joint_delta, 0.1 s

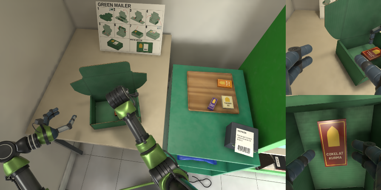R joints -21 18 96 -16 -78 -157, 601 -49 56, 1 0 -100, -100 7 0, 64, tips 0 -42 145, 12 40 147, -12 40 147. L joints 25 1 113 78 -104 37, 563 215 165, 80 -47 -38, -51 -86 0, 74, tips 0 47 145, 12 -45 147, -12 -45 147. Torso joints 511. Base. Camera 193 -94 859, 49 -7 -87, -21 -98 -4

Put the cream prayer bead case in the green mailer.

R522509574491419501505t500497500i500503500m500503500 L500500500500500500501t500500500i500500500m500500500 B500500500
